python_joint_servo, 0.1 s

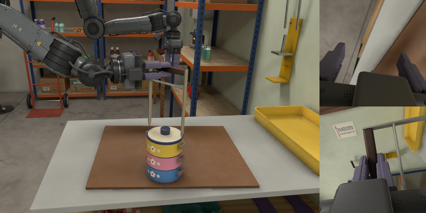R joints -55 -12 36 119 -30 31 99, 241 -392 375, 100 -6 0, 0 0 -100, 17. L joints 9 -4 -21 92 -3 -103 24, 457 74 275, 0 0 -100, 0 -100 0, 94. Torso joints 739. Base. Camera -35 -1092 560, 33 87 -37, 94 -34 3
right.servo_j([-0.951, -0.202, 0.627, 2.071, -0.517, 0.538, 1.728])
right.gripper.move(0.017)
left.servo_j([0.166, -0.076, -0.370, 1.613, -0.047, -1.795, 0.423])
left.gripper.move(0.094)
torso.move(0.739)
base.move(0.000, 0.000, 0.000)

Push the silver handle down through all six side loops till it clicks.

right.servo_j([-0.937, -0.191, 0.620, 2.031, -0.517, 0.557, 1.712])
right.gripper.move(0.000)
